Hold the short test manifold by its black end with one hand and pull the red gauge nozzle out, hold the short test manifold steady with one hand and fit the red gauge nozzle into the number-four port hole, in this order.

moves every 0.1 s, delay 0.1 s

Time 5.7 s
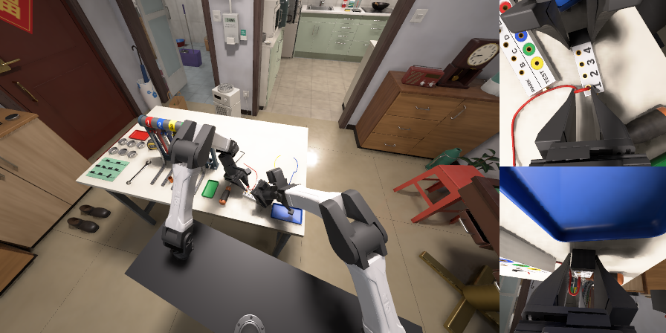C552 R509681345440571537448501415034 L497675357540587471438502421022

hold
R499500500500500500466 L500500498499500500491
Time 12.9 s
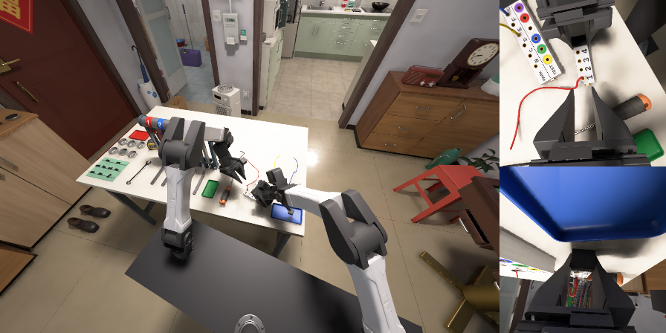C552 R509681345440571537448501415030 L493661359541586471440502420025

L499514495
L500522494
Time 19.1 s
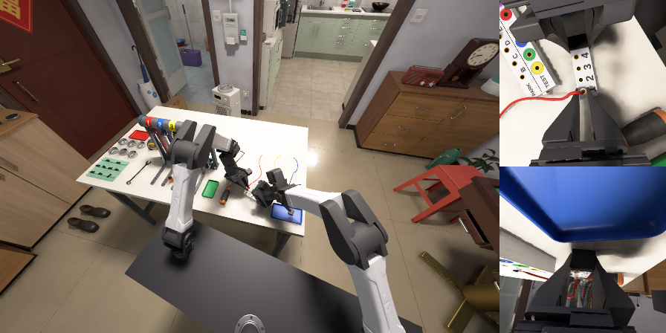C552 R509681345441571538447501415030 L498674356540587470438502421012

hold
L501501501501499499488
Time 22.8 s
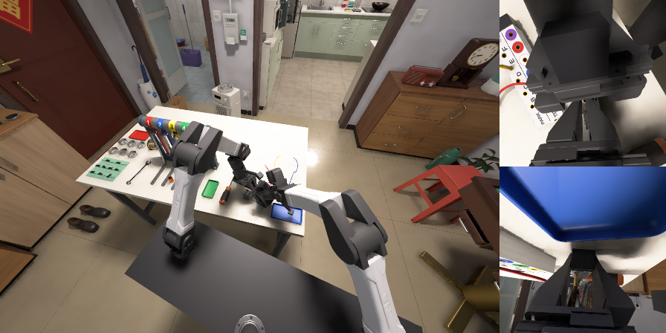C552 R509681345441572537447501415030 L509671349541586470439501421005

L501505500
L502505500
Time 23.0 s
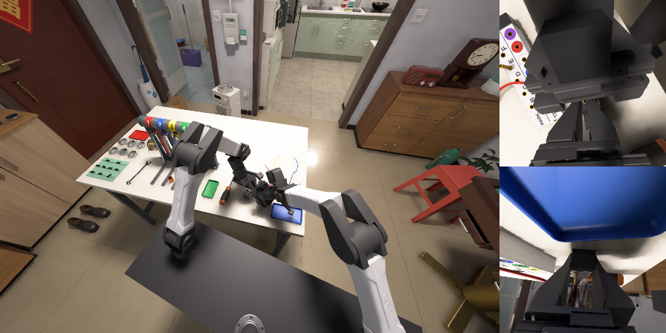C552 R509681345441572537447501415030 L509671349541586470439501421005

L501504500
hold
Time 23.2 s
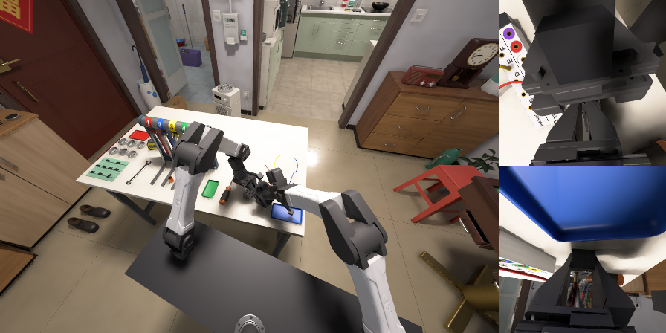C552 R509681345441572537447501415030 L509672349541586470439501421005

hold
L501502500
L500504501
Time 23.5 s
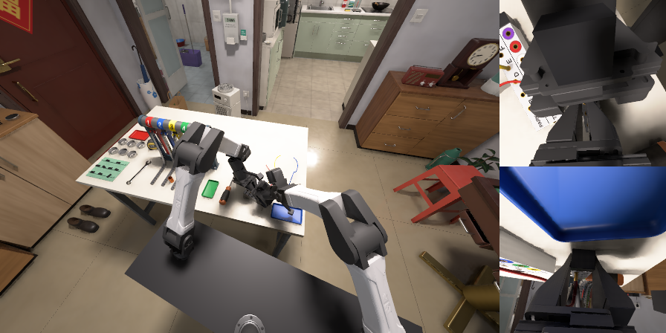C552 R509681345441572537447501415030 L509672348541586470439501421005

L499509501500501501500
L497513502501501503500
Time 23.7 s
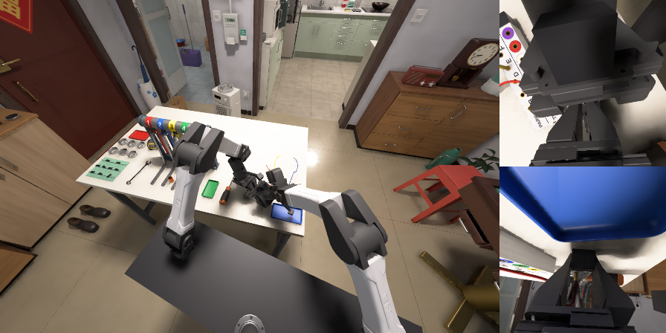C552 R509681345441572537447501415030 L509673348541586470439501421005

L494517503503501505500
L491519504505501508500
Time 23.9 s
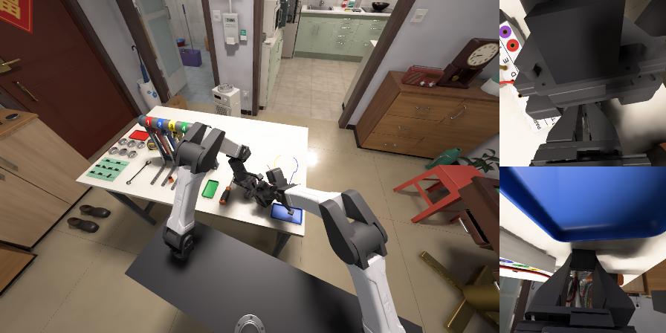C552 R509681345441572537447501415030 L509674349540586469439501421005

L488523505506501510500
L485525506507502512500
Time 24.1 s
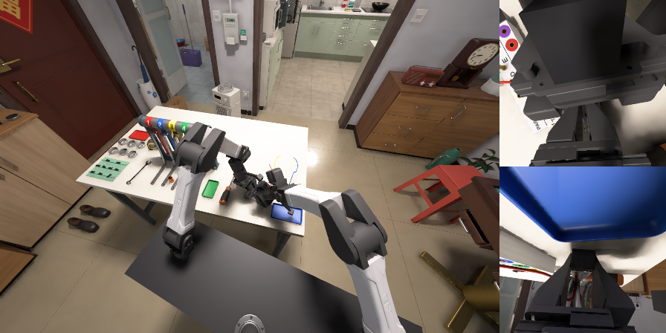C552 R509681345441572537447501415030 L509675349540586470439501421005

L483523507507502513500
L484523507507502512500
L486520506506501511500
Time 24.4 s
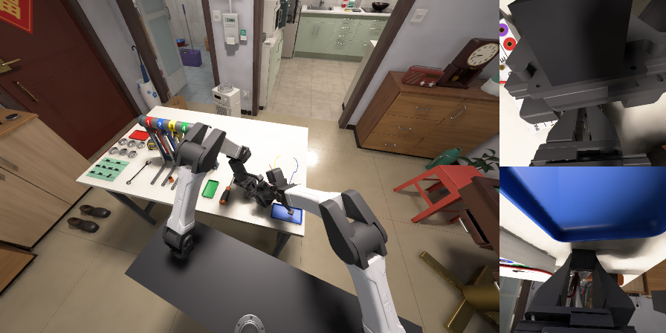C552 R509681345441572537447501415030 L509676349540587470438500421005

L489516504505501508500
L494509502503501504500
L499503500501500501500
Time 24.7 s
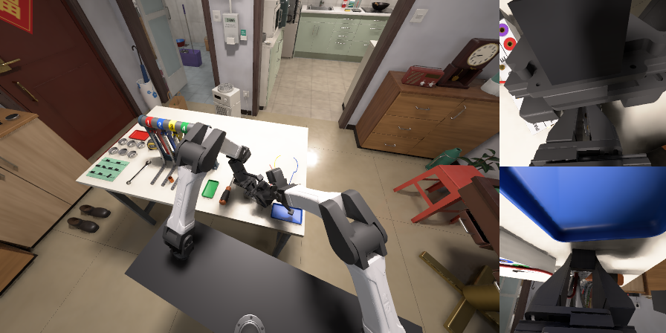C552 R509681345441572537447501415030 L509676349540586469439500421005

L503497499500500499500
L504495499499500498500
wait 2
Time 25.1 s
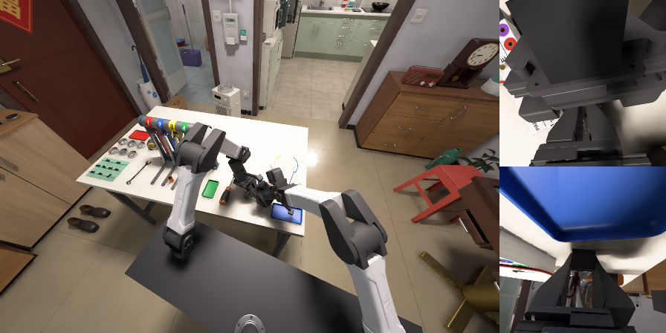C552 R509681345441572537447501415030 L509675348541586469439501421005

L502499500500500499510
R505508495497500498512 L501501500501500500509
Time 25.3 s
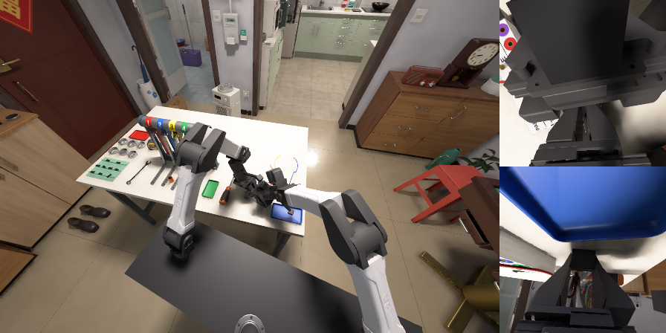C552 R509681345441572537447501415030 L509675348541586469439501421005

R503504498499500499500
R500499501501500500505 L500500501
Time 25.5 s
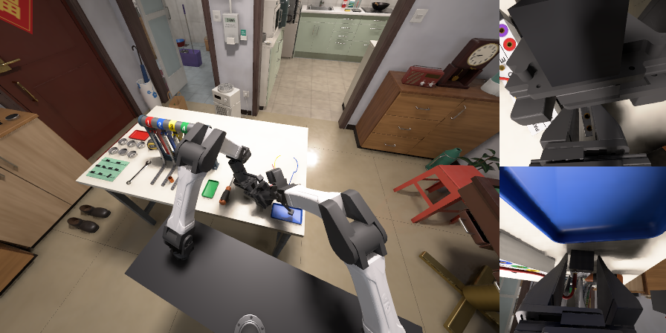C552 R509681345441572537448500415042 L509675348541586469439501421014

R500499502501500500500 L499497502
R501499502501500500505 L498492504500500499505
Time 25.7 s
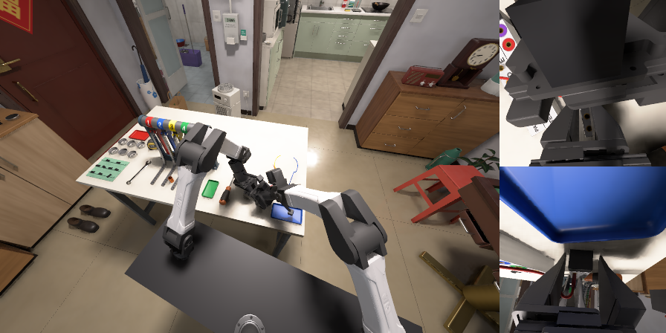C552 R509681345440571537448500415046 L509676348541586469439501421014

R505495500 L494484506
R509490496501500500505 L490476508500500499515
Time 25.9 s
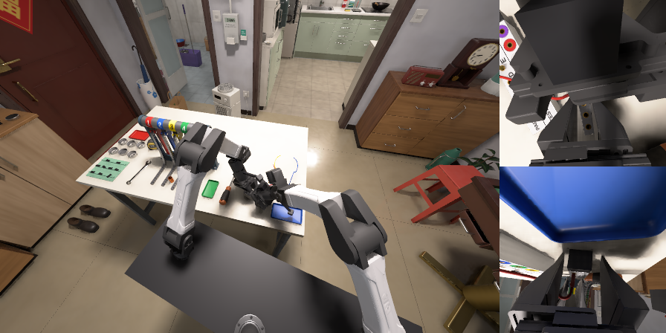C552 R509681345440571537448500415051 L508674349541586469439501421019

R516480490 L481469504
R524472483501500500504 L473465497501500500511
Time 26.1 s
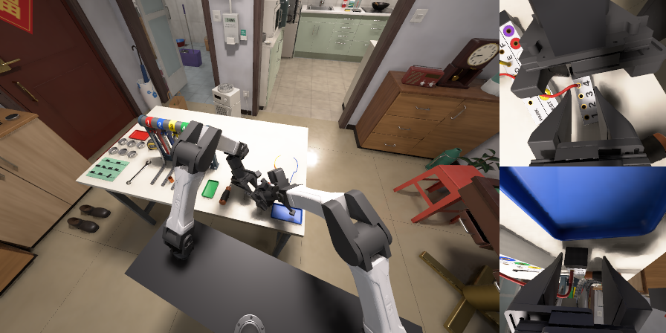C552 R511678344440571537447500415056 L506669350541586469439501421034

R531467472 L466467487
R535468462 L464473479500500500508
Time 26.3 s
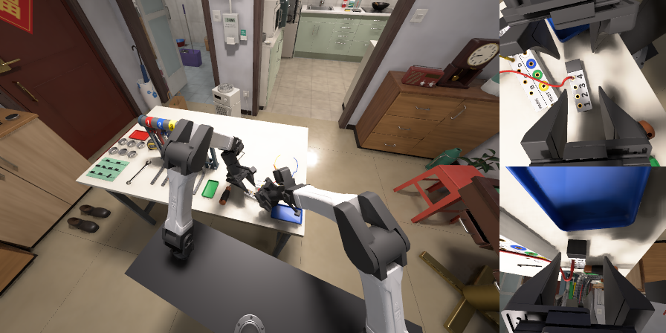C552 R516673340440571538447501415060 L500662349541586470439501421045

R532474461 L468480477
R525481468 L476486481
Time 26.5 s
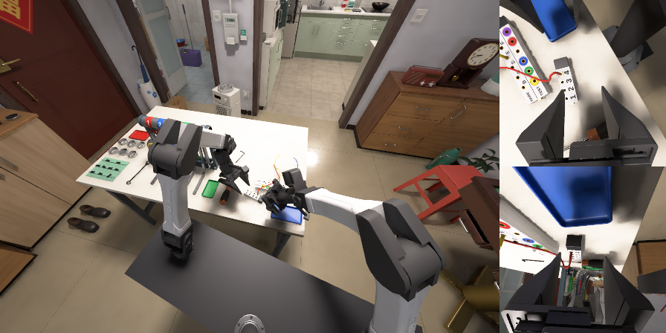C552 R523667333440571538447501415060 L494658345541586469439501421053

R514490480 L486493488
R506496491 L494497494
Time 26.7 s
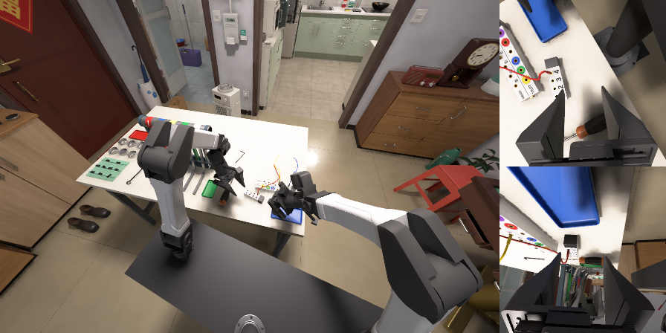C552 R527663328440571538447501415060 L490655342541586469439501421053

hold
hold
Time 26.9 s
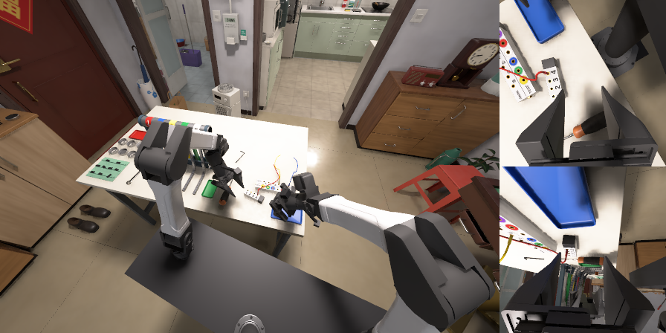C552 R528663327441571538447501415060 L489655341541586469439501421053

hold
hold
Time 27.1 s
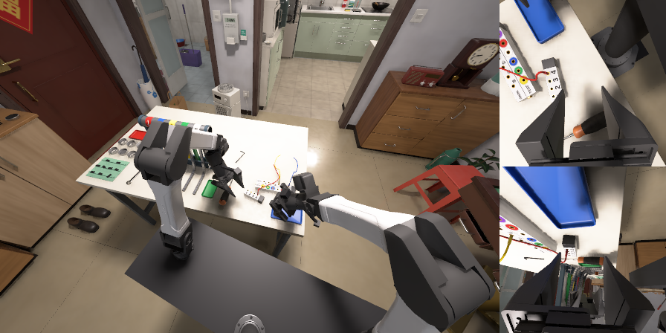C552 R528663327441571538447501415060 L489655341541586469439501421053

hold
hold
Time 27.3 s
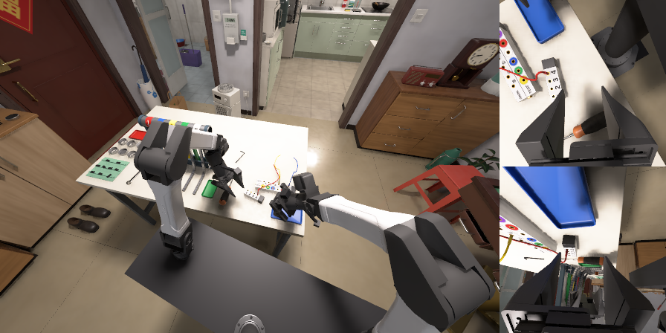C552 R528663327441571538447501415060 L489655341541586469439501421053

hold
hold
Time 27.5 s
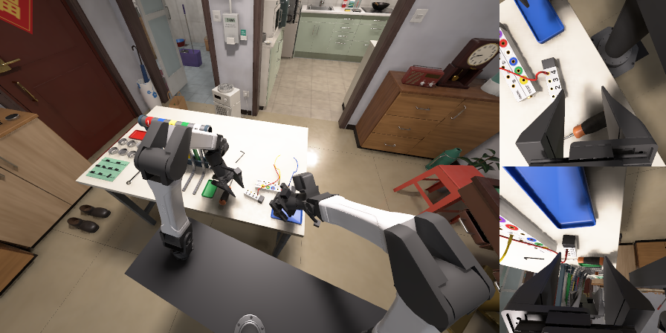C552 R528663327441571538447501415060 L489655341541586469439501421053

hold
hold
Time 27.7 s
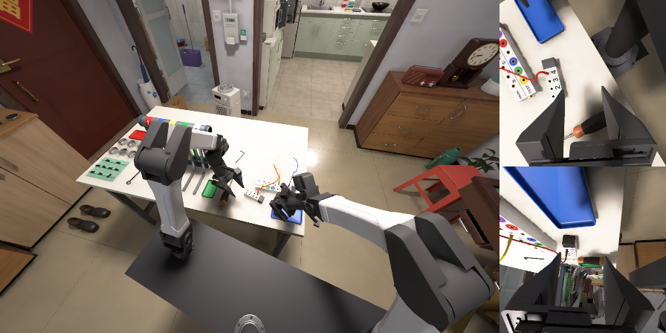C552 R528663327441571538447501415060 L489655341541586469439501421053

done
